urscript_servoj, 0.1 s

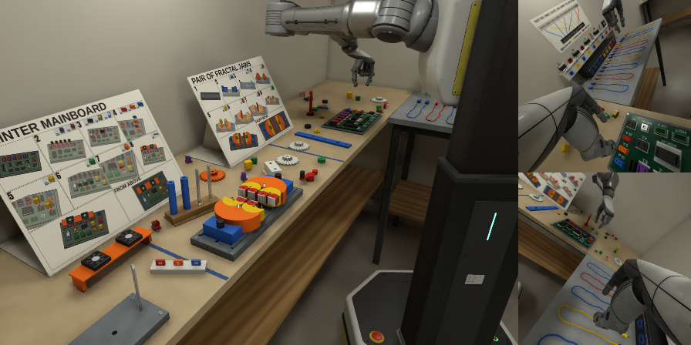R joints 37 85 -44 136 79 -47 6, 500 -273 182, 0 0 -100, 57 82 0, 21, tips 14 25 134, 16 77 135, 7 47 80, -11 44 71. L joints 64 66 -70 114 89 -45 -10, 606 177 140, -2 1 -100, -36 93 1, 22, tips 14 -24 134, 17 -77 136, 7 -47 80, -11 -44 71. Torso joints 737. Base. Camera -1000 561 533, 89 2 -45, 2 -100 0
servoj([0.6372, 1.4920, -0.7603, 2.3804, 1.3849, -0.8276, 0.1040]) # right
rq_move(203) # right
set_thumb([0.014, 0.025, 0.134]) # right
set_index([0.016, 0.077, 0.135]) # right
set_middle([0.007, 0.047, 0.080]) # right
set_ring([-0.011, 0.044, 0.071]) # right
servoj([1.1168, 1.1434, -1.2283, 1.9901, 1.5537, -0.7901, -0.1767]) # left
rq_move(201) # left
set_thumb([0.014, -0.024, 0.134]) # left
set_index([0.017, -0.077, 0.136]) # left
set_middle([0.007, -0.047, 0.080]) # left
set_ring([-0.011, -0.044, 0.071]) # left
set_torso([0.737])
set_base([0.000, 0.000, 0.0000])

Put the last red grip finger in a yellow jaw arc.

servoj([0.6409, 1.4965, -0.7565, 2.3822, 1.3943, -0.8284, 0.1029]) # right
set_ring([-0.011, 0.043, 0.071]) # right
servoj([1.1444, 1.0102, -1.2670, 1.9113, 1.3757, -0.7705, 0.0340]) # left
set_index([0.016, -0.077, 0.136]) # left
set_torso([0.735])
set_base([0.000, 0.000, -0.0002])
